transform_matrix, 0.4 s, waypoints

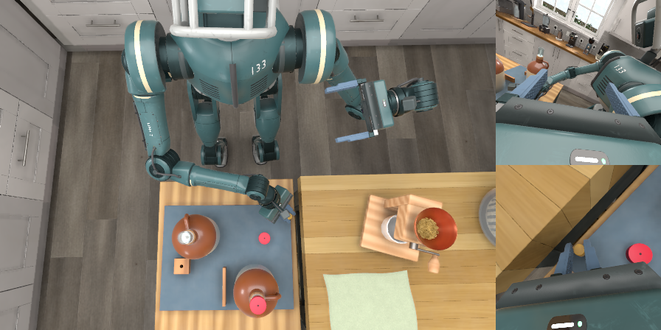R 467 154 55, 41 51 -75, 78 -63 -1, 21. L 249 237 425, 12 -99 -7, -98 -13 18, 110. Base. Camera 502 5 1111, -21 2 -98, 7 100 0
right matrix: 0.479 0.776 0.410 0.467 0.582 -0.630 0.513 0.154 0.657 -0.007 -0.754 0.055; gripper: 0.021
left matrix: 0.186 -0.975 0.122 0.249 -0.046 -0.132 -0.990 0.237 0.982 0.178 -0.069 0.425; gripper: 0.110
base: 0.000 0.000 0.000

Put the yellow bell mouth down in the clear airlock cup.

right matrix: 0.508 0.744 0.435 0.469 0.557 -0.669 0.492 0.137 0.657 -0.007 -0.754 0.092; gripper: 0.017
